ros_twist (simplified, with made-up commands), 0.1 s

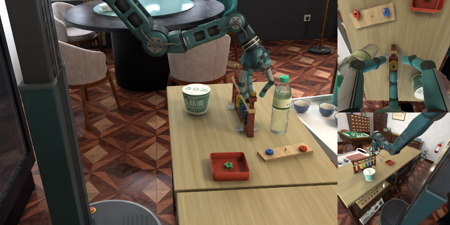R 593 -115 975, 0 -1 -100, -85 52 0, 42, tips 0 -30 152, 26 15 153, -25 14 152. Base. Camera 222 -1224 1492, 6 89 -46, 100 -9 -4

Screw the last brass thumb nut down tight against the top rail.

twist: {linear: {x: 0.000, y: 0.000, z: 0.000}, angular: {x: 0.00, y: 0.00, z: 0.00}}
gripper: {position: 0.025}
thumb: {thumb_x: 0.000, thumb_y: 0.052, thumb_z: -0.004}
index: {index_x: -0.043, index_y: -0.022, index_z: 0.000}
middle: {middle_x: 0.045, middle_y: -0.025, middle_z: -0.003}
cmd_vel: {linear: {x: 0.000, y: 0.000}, angular: {z: 0.00}}
